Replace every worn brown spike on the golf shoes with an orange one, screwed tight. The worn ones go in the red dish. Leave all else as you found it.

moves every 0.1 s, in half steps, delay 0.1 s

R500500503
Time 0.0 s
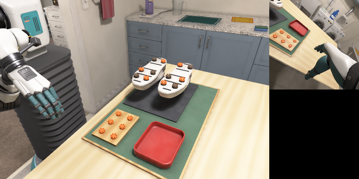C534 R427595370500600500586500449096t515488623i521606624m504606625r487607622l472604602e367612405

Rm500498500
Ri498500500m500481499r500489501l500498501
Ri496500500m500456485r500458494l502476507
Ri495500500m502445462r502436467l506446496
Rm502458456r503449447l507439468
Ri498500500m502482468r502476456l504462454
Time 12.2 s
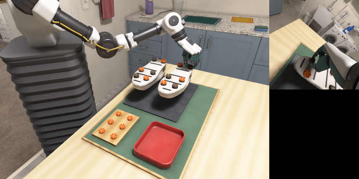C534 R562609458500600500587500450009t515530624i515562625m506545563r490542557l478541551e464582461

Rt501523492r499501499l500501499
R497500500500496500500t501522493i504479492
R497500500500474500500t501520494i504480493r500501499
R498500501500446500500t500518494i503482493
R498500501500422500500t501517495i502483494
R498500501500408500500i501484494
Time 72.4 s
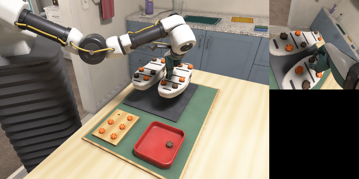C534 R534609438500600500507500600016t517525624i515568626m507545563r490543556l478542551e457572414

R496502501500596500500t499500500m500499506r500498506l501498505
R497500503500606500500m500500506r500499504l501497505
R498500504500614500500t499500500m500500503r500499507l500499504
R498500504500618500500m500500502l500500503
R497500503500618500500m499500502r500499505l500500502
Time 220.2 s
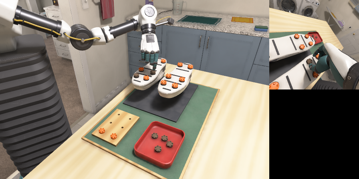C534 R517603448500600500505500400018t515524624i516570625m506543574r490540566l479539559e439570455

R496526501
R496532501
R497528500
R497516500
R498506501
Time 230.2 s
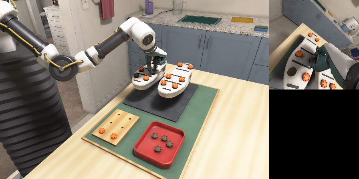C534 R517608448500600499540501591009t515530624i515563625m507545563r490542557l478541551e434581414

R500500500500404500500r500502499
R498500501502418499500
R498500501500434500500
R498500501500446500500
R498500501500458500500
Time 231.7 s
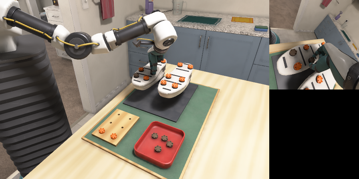C534 R517608448500600499496501600015t515526624i515567626m507545563r490543556l478541551e443570421

R497500503500590500500i500502500m500499505r500498504l500499502
R497500503502600499500m500499506r500499503l501498505
R497500503502608499500m499500507r500498507l500499504
R497502503500614500500m499500506r500500504
R498500504500616500500m500500502r500500504l500500502
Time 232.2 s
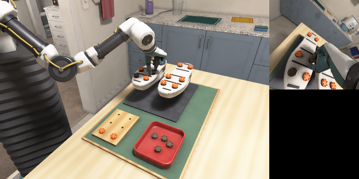C534 R517609447499600500574501567017t515525624i515569626m506544570r490541562l478540555e428588414

R498500504500616500500m500500502r500500502
R498500501500618500500m500500502r500500502
R498502501498620501500l500500502
R500502503497620500500m500500502r500500502
R498500504497618500500r500499501
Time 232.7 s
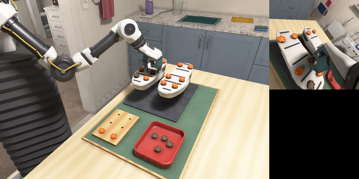C534 R517608447500600501596501473017t515525624i515570626m506544573r490541565l478540558e422593436

R498500504498618501500m500500501r500499501l501500501
R498500504498618501500
R498500504497616503500
R497500503497606503500l500499501
R498498501498590501500
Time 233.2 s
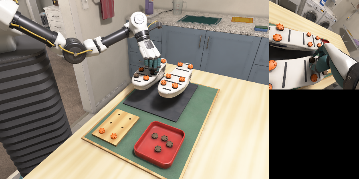C534 R517609448500600500530500405017t515525624i515569626m506544574r490540566l479539559e433579453

R497498500500556500500
hold
hold
hold
hold
hold
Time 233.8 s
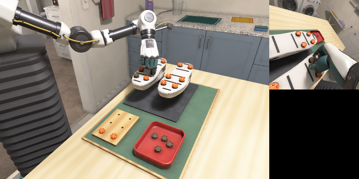C534 R517608448500600500506500400017t515525624i515569626m506544574r490540566l478539560e438572455

Rt500505500i500494500
hold
Rt500505500i500494500
R498502501500494500500t500505500i500498500
R498502501500466500500t500503499i500494498
R497502503500436500500t501508497i502488496m500500498r500500498l501501498
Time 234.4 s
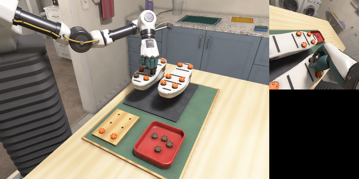C534 R517608448500600501515501401010t515529625i515565626m506544574r490540566l478539560e436574454

R496502501500408500500t501513496i502483495m500500497r500500497
R496500501500392500500m500500497l501501497
R497500503499384498500m500500497r500500497l501500497
R497500503499382498500t500513496m500500497r500500497
R498500501500382500500m500500497r500500497l500500498
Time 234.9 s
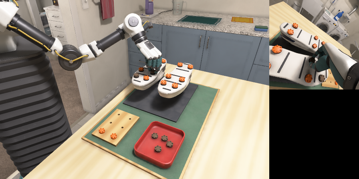C534 R517608448500600500587500451009t516530624i515563626m507544570r490540562l479540556e424591442

R497500500500384500500m500500497r500500497l500500498
R498500501500382500500
R497500503502382499500m500500497r500501497l500501498
R498500501503384500500
R498500501501382502500m500500497l500501498
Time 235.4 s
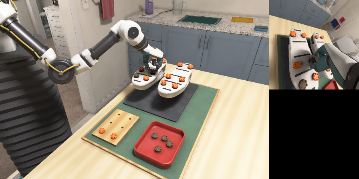C534 R517608448500600499588500548009t515530624i515563626m507544566r490541558l479540553e425591418

R498500501501384502500
R498500501501388502500m500501498r499501499l500501499
R498500501501396502500
R500500500500402500500
R498500501500412500500t500514496i502486495r500501499l500500499
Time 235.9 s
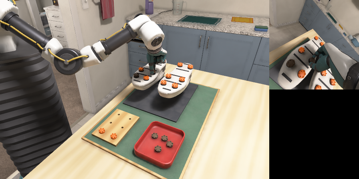C534 R517608448500600499512501599009t516529624i515563626m507545563r490542557l478542551e440575418

R498500501500430500500
R498500501500444500500
R498500501500452500500
R498500501500470500500
R498500501499486498500
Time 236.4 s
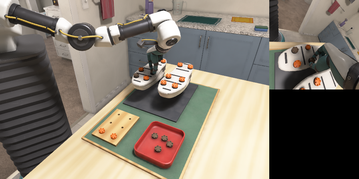C534 R517608448499600500465499594009t516529624i515563625m507545563r490543556l478541551e451557429

R497500500499498498500
hold
hold
R498502501
hold
hold
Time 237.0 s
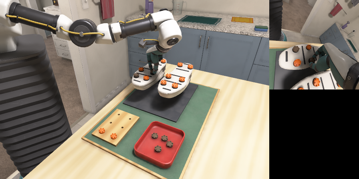C534 R517608448500600500464500593009t515529624i515563625m507545563r490543556l478541551e451557429

R498492501
R498484501
R498468501
R496456501
R497454500
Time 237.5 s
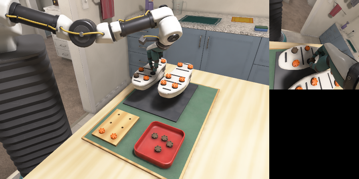C534 R517602448500600500464500593009t515529624i515563625m507545563r490543556l478541551e451557428

R497466500
R497482500
R496494501
hold
hold
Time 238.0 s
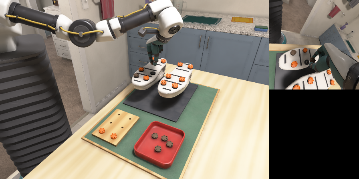C534 R517598448500600500464500593009t515529624i515563625m507545563r490543556l478541551e451557428

hold
B498498502
B495494504
B491489508
R497500497 B488484511
B485480513
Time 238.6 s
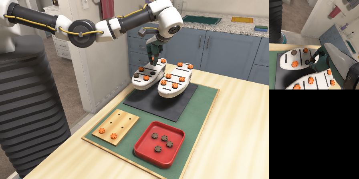C534 R516598446500600500462500593009t515529624i515563625m507545563r490543556l478541551e450556424

B482476516
B479473518
B477470521
B475467523
B474465524
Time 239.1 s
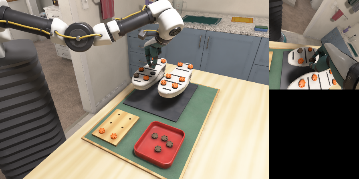C534 R514598440500600500456500590009t515529624i515563625m507545563r490543556l478541551e450556413

B472463525
B472462525
B471462526
B472463525
B473464524
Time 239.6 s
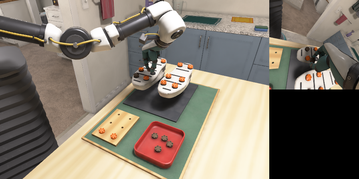C534 R512598430500600500448500585009t515529624i515563625m507545563r490543556l478541551e450556398

B474465524
B475467523
B477470521
B479473518
B482477516
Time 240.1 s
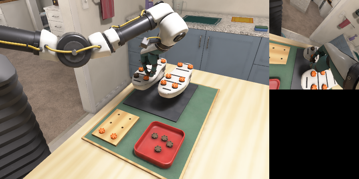C534 R510598422500600500441500581009t515529624i515563625m507545563r490543556l478541551e452556386

B485481513
B488485511
B492489507
B495493504
hold
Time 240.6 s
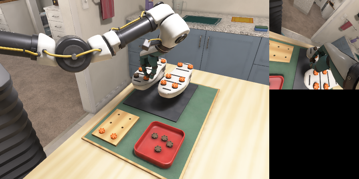C534 R510598419500600500438500579009t515529624i515563625m507545563r490543556l478541551e453556380

hold
hold
R496500495
R498500489500502500500
R497502476500510500500
